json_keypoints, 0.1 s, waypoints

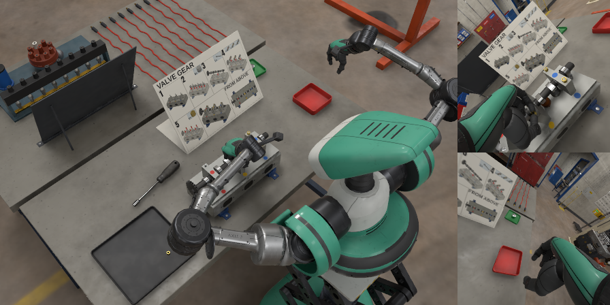R 472 -400 252, -1 0 -100, 97 -26 -1, 22, tips 15 21 124, 16 72 125, 6 44 74, -10 40 66, -21 39 60. L 429 93 154, -2 -1 -100, -98 21 2, 0, tips 17 -35 106, 19 -55 108, 6 -45 62, -10 -43 56, -22 -41 51. Base. Camera -257 697 1404, 47 -38 -80, -65 -76 -2
{"right": {"points": [472.6, -399.5, 371.7, 451.3, -394.3, 251.8, 492.2, -405.1, 251.5], "thumb": [15.2, 20.7, 124.3], "index": [15.6, 72.4, 125.1], "middle": [6.1, 43.7, 74.0], "ring": [-9.6, 39.8, 66.3], "little": [-20.8, 39.0, 60.0]}, "left": {"points": [431.2, 93.8, 274.2, 419.2, 95.1, 154.4, 438.7, 90.8, 154.1], "thumb": [17.1, -35.5, 105.7], "index": [18.6, -55.4, 108.2], "middle": [6.3, -45.3, 62.4], "ring": [-10.4, -42.6, 56.2], "little": [-21.8, -41.4, 51.1]}, "base": [0.0, 0.0, 0.000]}

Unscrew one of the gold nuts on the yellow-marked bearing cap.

{"right": {"points": [472.5, -400.9, 372.2, 451.2, -395.6, 252.3, 492.1, -406.4, 252.1], "thumb": [15.2, 20.8, 124.3], "index": [15.6, 72.5, 125.1], "ring": [-9.8, 39.9, 66.1], "little": [-21.3, 39.1, 59.9]}, "left": {"points": [428.5, 91.5, 274.2, 418.5, 87.2, 154.3, 436.2, 96.4, 154.2], "thumb": [18.7, -41.3, 102.8], "index": [20.3, -48.8, 103.9], "middle": [6.3, -44.6, 63.2], "ring": [-10.2, -42.5, 56.2], "little": [-21.0, -40.6, 51.7]}, "base": [-0.2, 0.5, 0.000]}
